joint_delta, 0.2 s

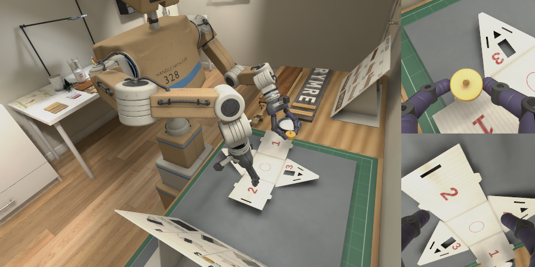R joints 99 29 -107 72 -69 24 -14, 469 -228 970, -4 29 -96, -86 48 18, 84, tips 0 -54 146, 0 47 147. L joints 35 1 -23 86 -49 -64 136, 544 41 943, 58 -38 -72, -54 -84 0, 33, tips 0 23 146, 0 -26 147. Torso joints 552. Base. Camera 677 -685 1529, -49 62 -61, 84 52 -14

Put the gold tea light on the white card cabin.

R468558560536510507600483t500508500i500488500 L500500500500500500500485t500496499i500506499 B500500500
